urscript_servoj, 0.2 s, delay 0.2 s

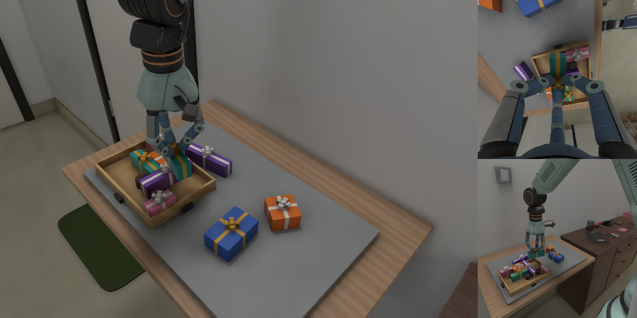R joints -21 20 109 -4 44 -121, 419 166 151, 1 0 -100, -81 58 0, 16, tips 0 -14 146, 14 9 147, -15 8 146. Torso joints 281. Base. Camera 222 -293 528, 46 61 -64, 81 -58 2
servoj([-0.3706, 0.3452, 1.9011, -0.0674, 0.7668, -2.1073])
rq_move(226)
set_thumb([0.000, -0.014, 0.146])
set_index([0.014, 0.009, 0.147])
set_middle([-0.015, 0.008, 0.146])
set_torso([0.281])
set_base([0.000, 0.000, 0.0000])

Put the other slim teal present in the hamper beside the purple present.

servoj([-0.5021, 0.2822, 2.0689, -0.0962, 0.6806, -2.1780])
rq_move(253)
set_thumb([0.000, 0.002, 0.138])
set_index([-0.007, -0.004, 0.133])
set_middle([0.006, -0.003, 0.133])
